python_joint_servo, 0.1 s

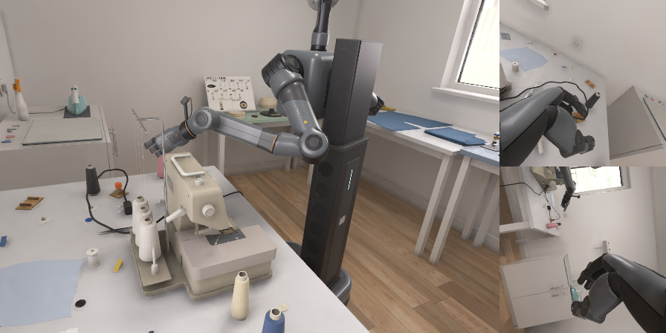R joints -25 50 31 130 119 -60 -95, 452 -305 1008, 72 31 -62, -4 91 41, 32, tips 17 22 123, 26 71 124, 6 71 125, -13 40 67. L joints -49 13 33 140 22 -48 103, 303 556 935, 85 -12 -52, 3 -96 28, 22, tips 17 -20 123, 26 -73 125, 6 -44 75, -13 -40 67. Torso joints 646. Base. Camera -641 1120 1312, 61 -69 -38, -73 -68 6
right.servo_j([-0.436, 0.868, 0.545, 2.263, 2.071, -1.040, -1.666])
right.gripper.move(0.032)
right.move_thumb(0.017, 0.022, 0.123)
right.move_index(0.026, 0.071, 0.124)
right.move_middle(0.006, 0.071, 0.125)
right.move_ring(-0.013, 0.040, 0.067)
left.servo_j([-0.863, 0.229, 0.570, 2.435, 0.381, -0.830, 1.799])
left.gripper.move(0.022)
left.move_thumb(0.017, -0.020, 0.123)
left.move_index(0.026, -0.073, 0.125)
left.move_middle(0.006, -0.044, 0.075)
left.move_ring(-0.013, -0.040, 0.067)
torso.move(0.646)
base.move(0.000, 0.000, 0.000)

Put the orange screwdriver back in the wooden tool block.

right.servo_j([-0.436, 0.868, 0.545, 2.263, 2.072, -1.040, -1.665])
right.move_middle(0.006, 0.072, 0.125)
right.move_ring(-0.013, 0.040, 0.066)
left.servo_j([-0.869, 0.229, 0.569, 2.443, 0.387, -0.830, 1.798])
left.move_index(0.026, -0.074, 0.125)
left.move_ring(-0.013, -0.041, 0.067)
